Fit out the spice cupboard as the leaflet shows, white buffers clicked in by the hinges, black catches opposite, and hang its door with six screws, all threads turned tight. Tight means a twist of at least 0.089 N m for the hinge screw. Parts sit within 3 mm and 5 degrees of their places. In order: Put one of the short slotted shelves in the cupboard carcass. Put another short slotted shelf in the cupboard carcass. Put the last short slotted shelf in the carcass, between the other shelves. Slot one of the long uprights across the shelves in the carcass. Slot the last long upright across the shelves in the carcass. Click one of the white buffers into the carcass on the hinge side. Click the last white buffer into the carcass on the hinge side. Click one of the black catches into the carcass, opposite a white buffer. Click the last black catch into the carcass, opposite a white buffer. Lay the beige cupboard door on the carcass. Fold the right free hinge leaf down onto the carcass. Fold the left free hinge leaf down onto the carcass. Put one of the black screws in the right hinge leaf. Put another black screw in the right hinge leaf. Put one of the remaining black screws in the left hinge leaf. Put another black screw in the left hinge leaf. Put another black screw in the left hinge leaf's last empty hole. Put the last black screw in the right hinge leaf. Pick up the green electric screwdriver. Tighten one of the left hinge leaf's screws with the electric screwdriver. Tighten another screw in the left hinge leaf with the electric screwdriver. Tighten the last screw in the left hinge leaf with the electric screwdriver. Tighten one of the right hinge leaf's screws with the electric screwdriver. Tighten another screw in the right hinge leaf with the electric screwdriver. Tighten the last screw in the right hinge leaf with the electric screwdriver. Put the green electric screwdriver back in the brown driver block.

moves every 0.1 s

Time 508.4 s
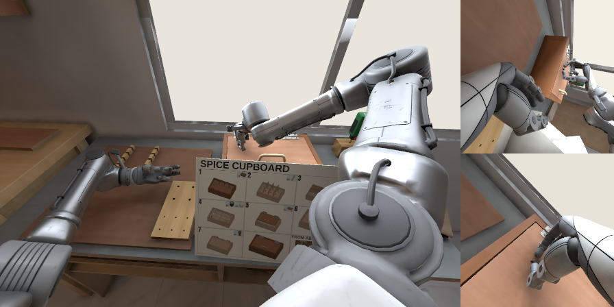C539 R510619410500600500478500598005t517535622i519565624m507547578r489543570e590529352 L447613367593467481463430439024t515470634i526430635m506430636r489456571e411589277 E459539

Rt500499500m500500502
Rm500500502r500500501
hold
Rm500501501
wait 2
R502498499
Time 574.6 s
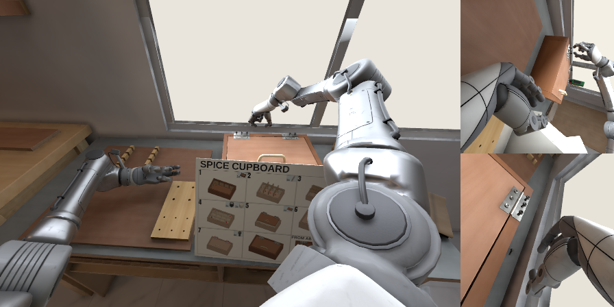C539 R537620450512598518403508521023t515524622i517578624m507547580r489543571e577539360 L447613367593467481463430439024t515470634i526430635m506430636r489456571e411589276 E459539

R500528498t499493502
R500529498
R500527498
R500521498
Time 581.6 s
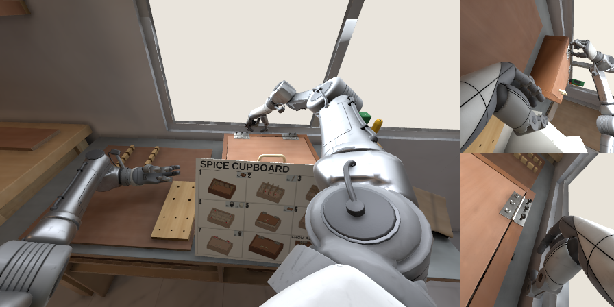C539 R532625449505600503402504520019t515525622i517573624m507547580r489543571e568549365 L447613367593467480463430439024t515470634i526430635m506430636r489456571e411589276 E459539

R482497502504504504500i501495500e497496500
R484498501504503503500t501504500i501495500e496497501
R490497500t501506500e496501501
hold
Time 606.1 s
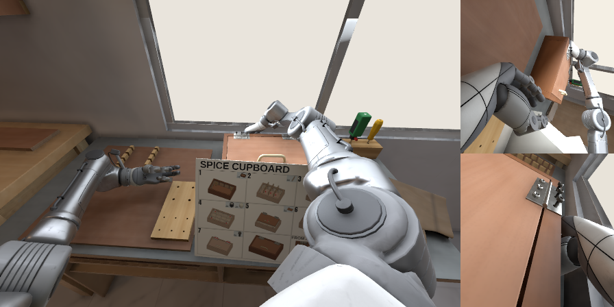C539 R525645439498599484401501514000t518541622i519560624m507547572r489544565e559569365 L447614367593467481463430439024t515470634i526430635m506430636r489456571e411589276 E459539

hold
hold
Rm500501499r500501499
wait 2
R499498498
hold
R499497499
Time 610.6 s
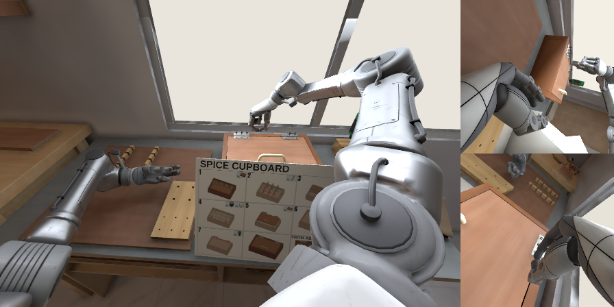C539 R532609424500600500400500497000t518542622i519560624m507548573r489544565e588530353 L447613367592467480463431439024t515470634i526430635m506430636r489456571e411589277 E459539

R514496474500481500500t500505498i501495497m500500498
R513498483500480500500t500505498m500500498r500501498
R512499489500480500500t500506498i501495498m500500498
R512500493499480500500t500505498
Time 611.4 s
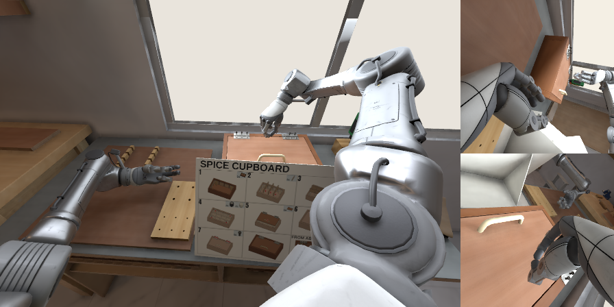C539 R542608414500600501417500444000t518542622i520560624m507548570r489546562e586531354 L447613367593467481463430439024t515470634i526430635m506430636r489456571e411589276 E459539

R511499494499480499500t500505498
R510500494500480499500t500505498
R511500494500480499500t500505498
R511500494500480499500t500505498
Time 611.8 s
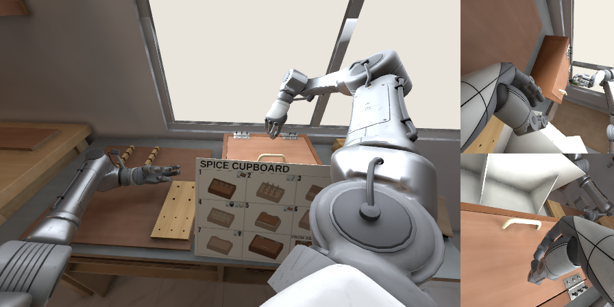C539 R547609412500600500436500423000t518542622i520560624m507549569r489546562e583533356 L447613367593467481463430439024t515470634i526430635m506430636r489456571e411589276 E459539

R511499494500481499500t500505498
R512499494500481500500t500505498
R511499494500480500500t500505498
R511500494500480499500t500505498
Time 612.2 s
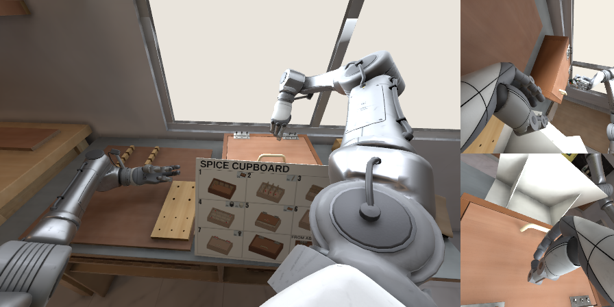C539 R552609411499600501460500408000t518542622i520560624m507549569r489546562e580533358 L447613367593467481463430439024t515470634i526430635m506430636r489456571e411589276 E459539

R511499494500480499500t500505498
R511499494500481499500t500505498
R511499494500481499500t500505498
R511499494500480499500t500505498
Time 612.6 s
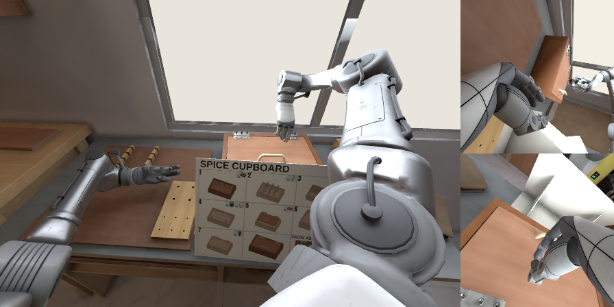C539 R556609409500600501487501401000t518542622i520560624m507549569r489546562e579532358 L447613367593467480463430439024t515470634i526430635m506430636r489456571e411589276 E459539

R512499494500480500500t499505498
R511499494500481500500t500505498e496496501
R511500494500481499500t500505498e496495501
R511501494500481499500t499505498m500499501
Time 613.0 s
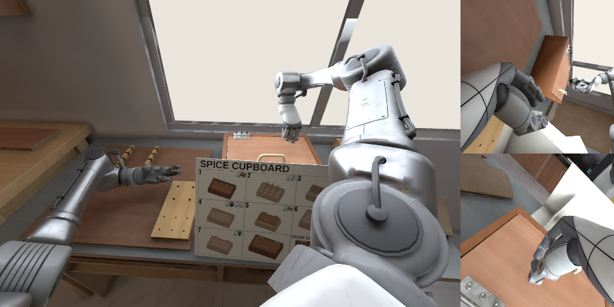C539 R561609407500600501516501401000t518542622i520560624m507549569r489546562e580530357 L447613367593467481463430439024t515470634i526430635m506430636r489456571e411589276 E459539

R510506494500482499500t499504498i500496498r500500501
R509512495500485500500t499505498i500495498
R505515496500491500500t499503499i500497499m500500501
R502515497500496499500t500503499m500500502r500499502
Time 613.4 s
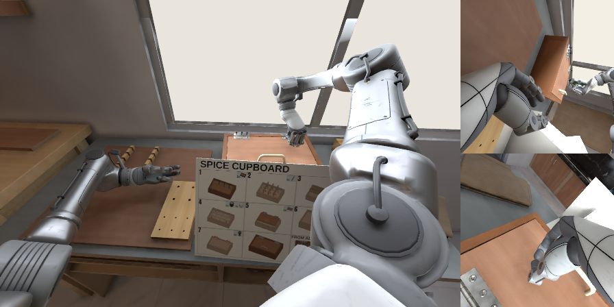C539 R565614406500600500536500407000t518542622i519560624m507548570r489546563e581530357 L447613367593467481463430439024t515470634i526430635m506430636r489456571e411589277 E459539

R500509498t500503498
R500502499500500500500t499503498m500500502
Rt499503498r500500501
Rt499503499
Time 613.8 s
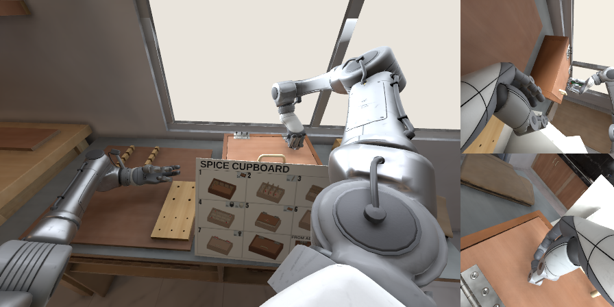C539 R565617406500600500537500407000t518542622i519560624m507547573r489545565e580531357 L447613367593467480463430439024t515470634i526430635m506430636r489456571e411589276 E459539

Rt499503499
Rt499503499i501496498
R500499499t499503499
Rt499504499
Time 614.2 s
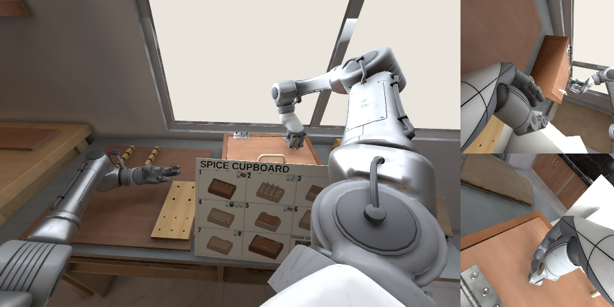C539 R565617406500600500537500407000t518542622i519560624m507548573r489545565e580531358 L447613367593467481463430439024t515470634i526430635m506430636r489456571e411589276 E459539

R499499499t499504499
Rt499504499
Rt499504499
Rt499504498
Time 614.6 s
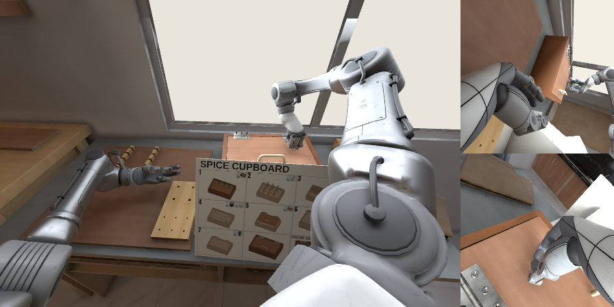C539 R565617406500600500537500407000t518542623i519560624m507548573r489545565e580531358 L447613367593467481463430439024t515470634i526430635m506430636r489456571e411589276 E459539

R500499498t499504498
R500502498t499504498
R500503499t499504499
R500502499t499504499
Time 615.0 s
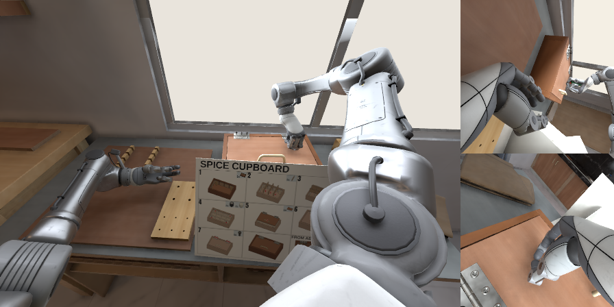C539 R565618406500600500537500407000t518542622i519560624m507548573r489545565e579532358 L447613367593467480463430439024t515470634i526430635m506430636r489456571e411589277 E459539

Rt499504499
R500500498t499504498
Rt499504498
Rt499504498
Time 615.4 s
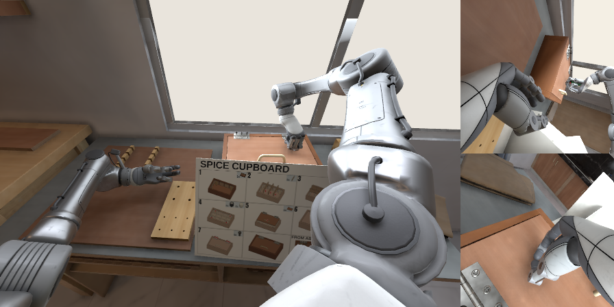C539 R565619406500600500537500407000t518542622i519560624m507548573r489545565e579532358 L447613367593467480463430439024t515470634i526430635m506430636r489456571e411589277 E459539

Rt499504498
Rt499504498
Rt499504499
Rt499502499i500498499
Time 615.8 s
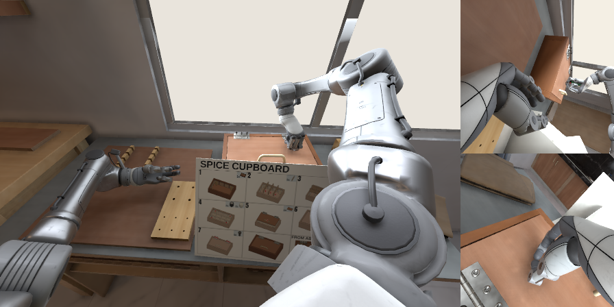C539 R565619406500600500537500407000t518542622i519560624m507548573r489545565e579532358 L447613367593467481463430439024t515470634i526430635m506430636r489456571e411589276 E459539

Rt500500501i500500501
Rt500499500i500501500
hold
Rt500498499i500502499
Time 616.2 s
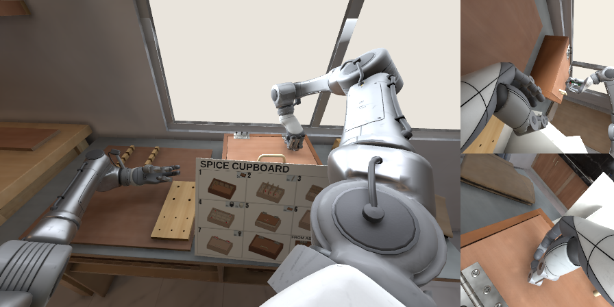C539 R565619406500600500537500407000t518541623i519561624m507548573r489545565e579532358 L447613367593467481463430439024t515470634i526430635m506430636r489456571e411589277 E459539

Rt500497500i500503500m500500502r500500502
Rt499494500i499506500r500499504
Rm500499505r500499504
Rm499499505r500499504
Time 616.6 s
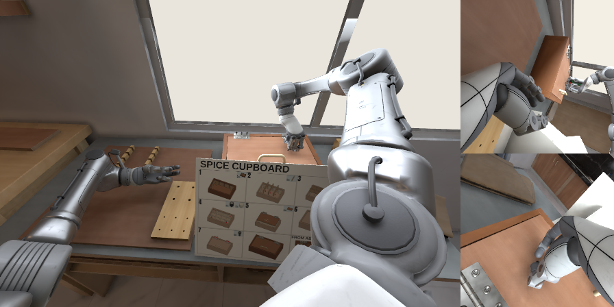C539 R565619406500600500537500407005t517536622i519566624m507547575r489544569e579532358 L447613367593467481463430439024t515470634i526430635m506430636r489456571e411589276 E459539

hold
Rm500500502
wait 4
R500498498
R500497498
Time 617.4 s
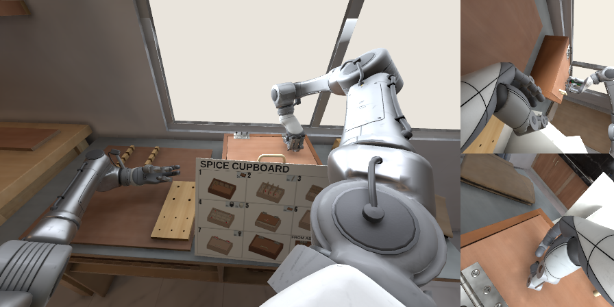C539 R565619406500600500537500407006t517535622i518567624m507546579r489543571e579532358 L447613367593467481463430439024t515470634i526430635m506430636r489456571e411589276 E459539

R500496498
R500495498
R500492499
R500489499
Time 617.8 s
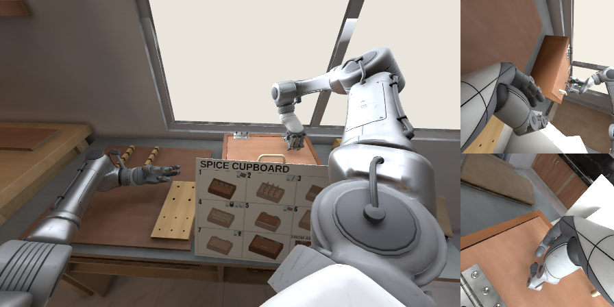C539 R565617406500600500537500407006t517535622i518567624m507546580r489543571e580531358 L447613367593467481463430439024t515470634i526430635m506430636r489456571e411589276 E459539

R500486498
R500485497
R500484498
R500487499
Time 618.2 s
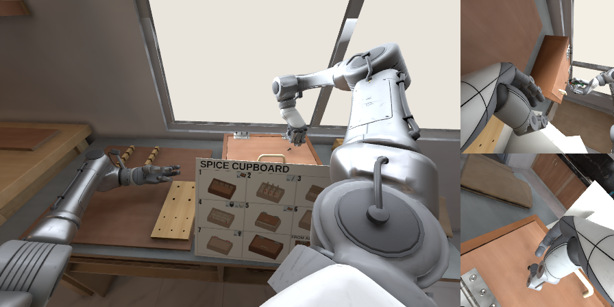C539 R565611406500600500537500407006t517535622i518567624m507546580r489543571e581529357 L447613367593467480463430439024t515470634i526430635m506430636r489456571e411589277 E459539

hold
hold
hold
R499499498500507500500 L500498494
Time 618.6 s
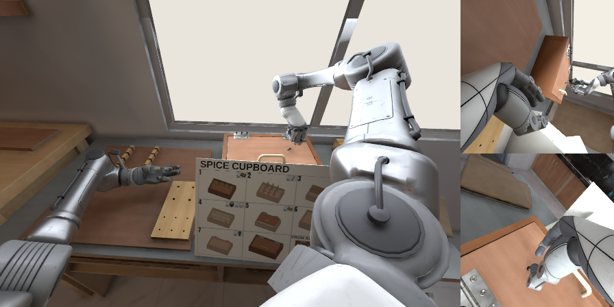C539 R565610406500600500536500407006t517535622i518567624m507546580r489543571e581529356 L447613367593467480463430439024t515470634i526430635m506430636r489456571e411589276 E459539

R497498497500514500500 L500498490
R497498497500518500500 L500498488
R497498497500519500500 L500498488
R497498497500519500500 L500498490
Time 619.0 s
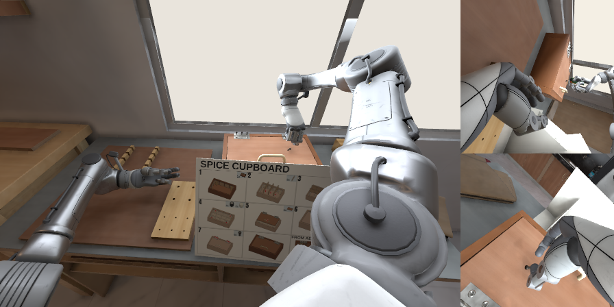C539 R564610406500600500511500401006t517535622i518567624m507546580r489543571e582531357 L447613364593468481463430439024t515470634i526430635m506430636r489456571e407596271 E459539

R497498497500519500500 L499499491
R497498498501519500500 L500499490
R497499498501519501500e501501500 L500499490
R497498497500519501500
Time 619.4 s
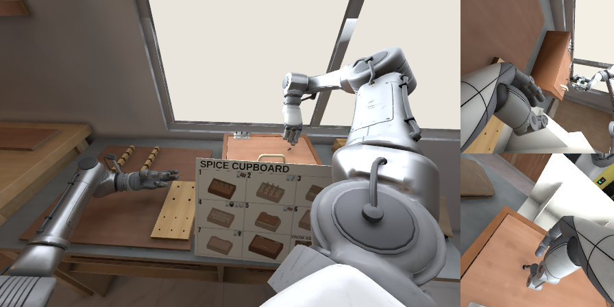C539 R562610406500600500484500401006t517535622i518567624m507546580r489543571e584531355 L447613361593468481463430439024t515470634i526430635m506430636r489456571e404600266 E459539

R496497497500518500500 L500498496
R497498497500519500500 L500498498
R497499498501519501500
R497499497501519501500
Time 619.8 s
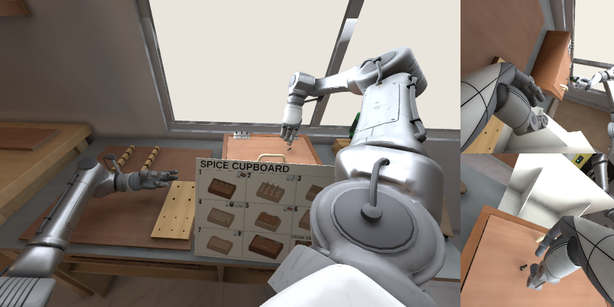C539 R561610405500600500458500409006t517535622i518567624m507546580r489543571e587531353 L447613361593467481463430439024t515470634i526430635m506430636r489456571e404600266 E459539

R497498497500519500500
R497497497500519500500
R497498497500518501500
R497498497501517501500
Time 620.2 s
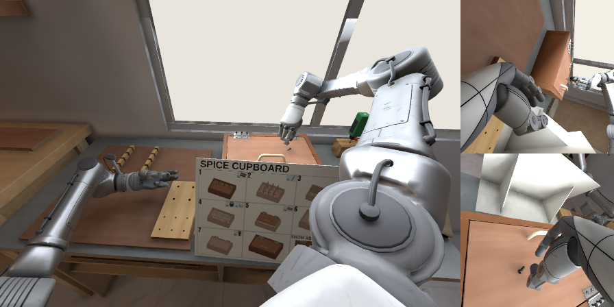C539 R560610405500600500435500424006t517535622i518567624m507546580r489543571e592530350 L447613361593467481463430439024t515470634i526430635m506430636r489456571e404600266 E459539

R497498497500515500500
R498498498500509500500
hold
hold
hold
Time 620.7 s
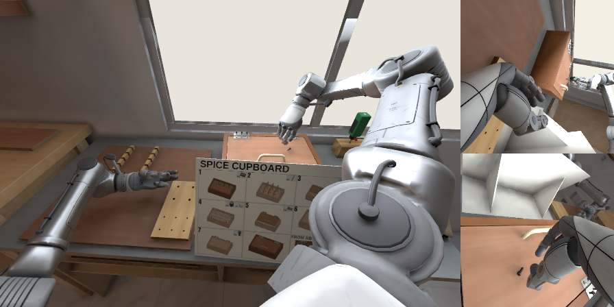C539 R559609405500600500427500431006t517535622i518567624m507546580r489543571e594529348 L447613361593467481463430439024t515470634i526430635m506430636r489456571e404600266 E459539

hold
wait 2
L500498497
hold
hold
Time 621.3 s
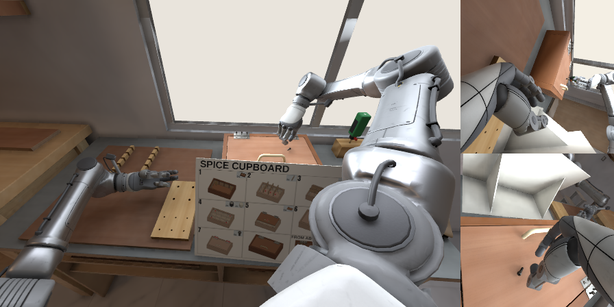C539 R559609405500600500428500431006t517535622i518567624m507546580r489543571e594529348 L447613360593467481463430439024t515470634i526430635m506430636r489456571e403600266 E459539

hold
R499499499
R496499499 L498499497 B500499498
R493499499501499500500 L494499496500499500500 B499499496
R490499500 L491499495 B498498494
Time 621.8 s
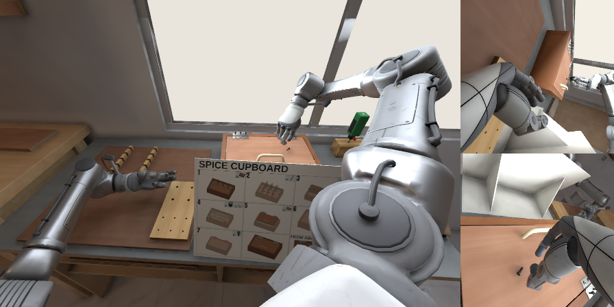C539 R557610405500600500428501430006t517535622i518567624m507546580r489543571e594529348 L445613360593467481463430439024t515470634i526430635m506430636r489456571e403601265 E459539

R487498500500498500500 L489498494500498500500 B498498492
R483498501500498500500 L487498492501498500500 B498497490
R479499502500497500500 L484499492500498500500 B497496488
R476499502500497500500 L481499491500497500500 B497495486
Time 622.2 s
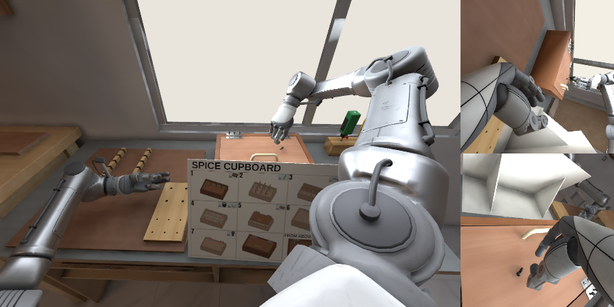C539 R550609406501600500431500428006t517535622i518567624m507546580r489543571e590530351 L439613358593468484465430438024t515470634i526430635m506430636r489456571e399602261 E459539

R474499502500497501500 L480498490500497500500 B497495484
R471498502500497501500 L477499488500497500500 B496495483
R468498502500497500500 L475499487500496500500 B495494481
R466498501501496500500e476501514 L473499485501496500500 B495493480
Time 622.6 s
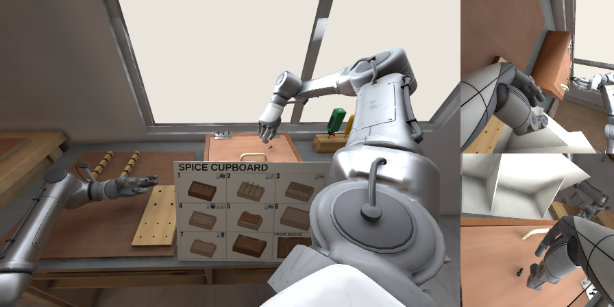C539 R538609408500600500434500425006t517535622i518567624m507546580r489543571e583531356 L430613353594468489469430436024t515470634i526430635m506430636r489456571e394605254 E459539

R464498501501496500500 L472498484501496500500e485500485 B495493478
R462499501500496500500 L471499484500496499500e485499485 B495493478
R461499500500495500500 L470499483500496499500 B495493477
R460499500500495500500 L470499482500495500500 B495492476
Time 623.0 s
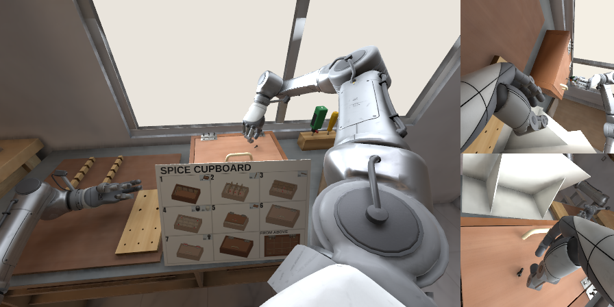C539 R522609408500600500439500421006t517535622i518567624m507546580r489543571e573531361 L418613348594467495472431434024t515470634i526430635m506430636r489456571e387606246 E459539

R459498499500495500500 L469499481500495500500 B494492475
R458499498501495501500 L469499480500495500500 B494492475
R458499497501495501500 L469499479500496500500 B494492475
R458499496500495500500 L469499479500495500500 B494492474
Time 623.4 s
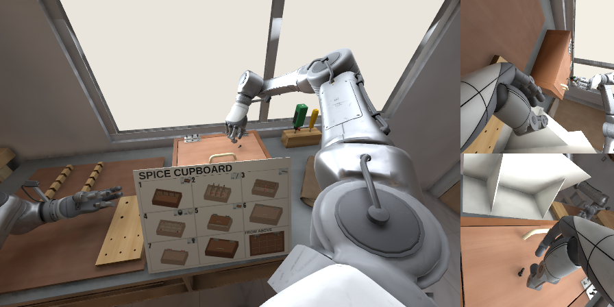C539 R504609408500600500445500417006t517535622i518567624m507546580r489543571e561533366 L405613340595468502477430432024t515470634i526430635m506430636r489456571e382607237 E459539

R458499496500495500500 L470499479501495500500 B494492475
R458498495500496500500 L471499478501496500500 B494492475
R459498495501496500500 L471498478500496500500 B494493476
R461498494501495500500 L473499478500496499500 B495493476
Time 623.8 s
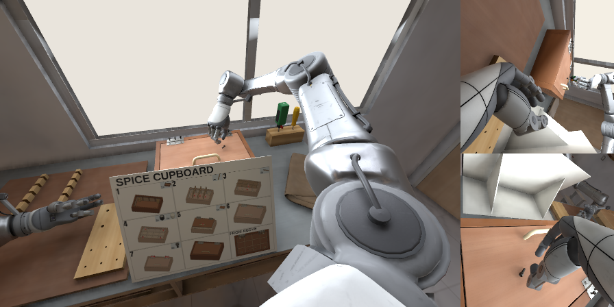C539 R487610407501600500450500413006t517535622i518567624m507546580r489543571e549535368 L393613332594468508482430431024t515470634i526430635m506430636r489456571e378608227 E459539

R462498493501495501500 L474499478500495499500 B495493477
R464499493500496501500 L475500479500496500500 B495493478
R466500494500496500500 L478499481500496500500 B495493479
R469498493500496500500 L480498481501496500500e492496487 B496494481
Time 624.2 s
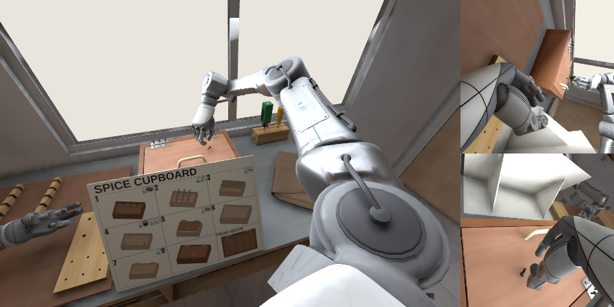C539 R473609405500600500456500410006t517535622i518567624m507546580r489543571e537538370 L383613324594467514486430430024t515470634i526430635m506430636r489456571e375608219 E459539

R471498493500497500500 L481499482501497500500e493496487 B496494482
R473499492501497500500 L482499483500497500500 B496495484
R476499493501497500500e473504498 L484499485500497500500 B496495485
R480499494 L487499486 B497496487
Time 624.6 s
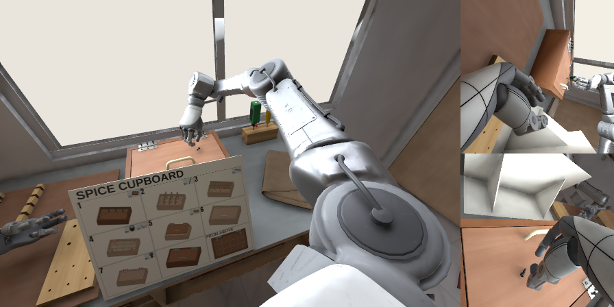C539 R462609403501600500460501408006t517535622i518567624m507546580r489543571e527539369 L376613318593468518490430429024t515470634i526430635m506430636r489456571e373608213 E459539

R483498495500498501500 L489500488500498500500 B498497489
R487499495 L492500491 B498497491
R489499495500498500500 L493499493500499500500 B498498493
R494499496 L496498494 B499498495
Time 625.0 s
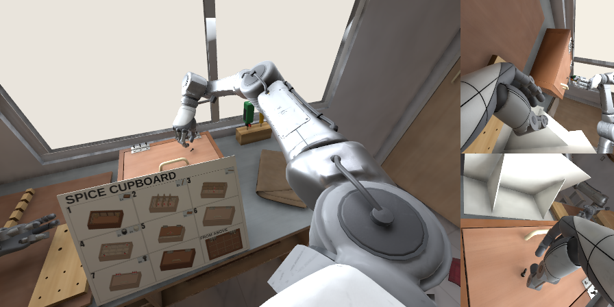C539 R456609401500600500462500407006t517535622i518567624m507546580r489543571e522541369 L372613315593468520491430429024t515470634i526430635m506430636r489456571e372607211 E459539

R497499497 L498498496
hold
hold
L501499498
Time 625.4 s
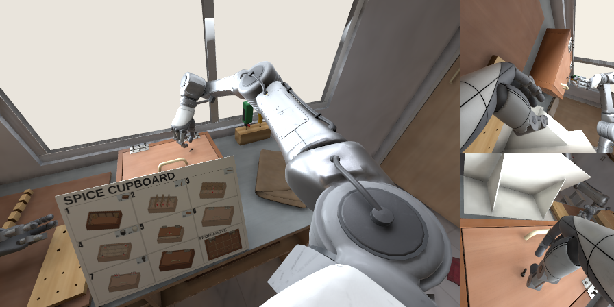C539 R456609401500600500462500407006t517535622i518567624m507546580r489543571e522541369 L372613315593468520491430429024t515470634i526430635m506430636r489456571e372607210 E459539

L501499498
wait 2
E501499
E515495
E538489
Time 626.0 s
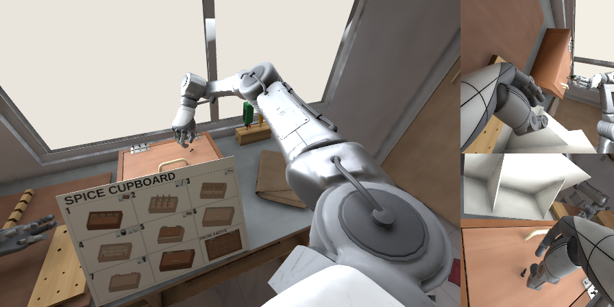C539 R458609402500600500462500408006t517535622i518567624m507546580r489543571e523541368 L373613316593468519490430429024t515470634i526430635m506430636r489456571e372607212 E460539

E559484
E560484
E542489
hold
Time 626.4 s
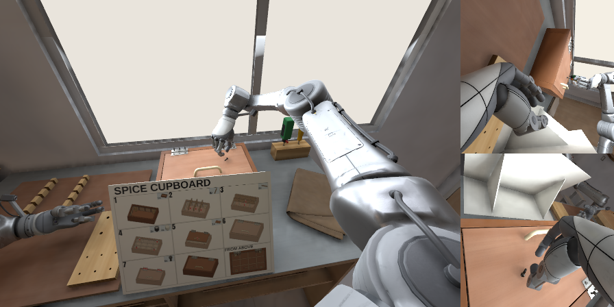C536 R497611406500600500442500418006t517535622i518567624m507546580r489543571e553542359 L395614341595468498475430433024t515470634i526430635m506430636r489456571e371608240 E472535

hold
hold
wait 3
R500499498
R498499499501501501500
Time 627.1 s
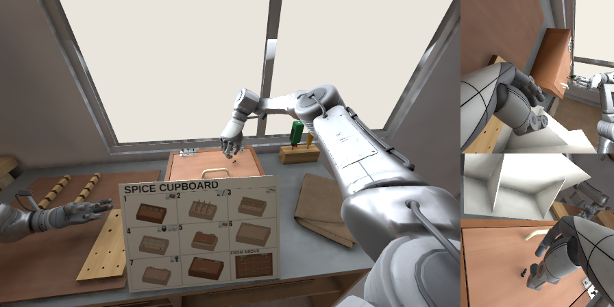C535 R502611406500600500440500420006t517535622i518567624m507546580r489543571e557542357 L398614344595468495473430434024t515470634i526430635m506430636r489456571e371609243 E474535

R493499500502503504500
R486498502502505507500
R479496504503508511500e503502499
R472494506505511514500e506499499
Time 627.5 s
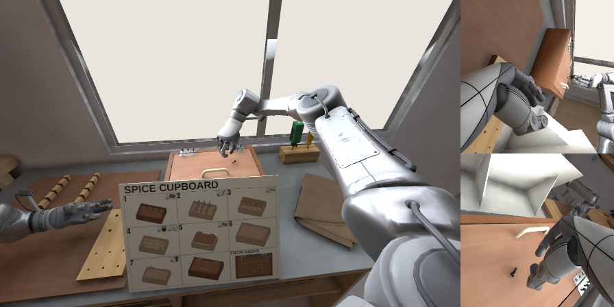C535 R496610407491600503435497424006t517535622i518567624m507546580r489543571e558542357 L398614344595468495473430434024t515470634i526430635m506430636r489456571e371609243 E474535

R468491508505515517500e509499499
R466486511505519518500e511499499
R467482515504523519500e514499498
R470478518502527520500e516496497
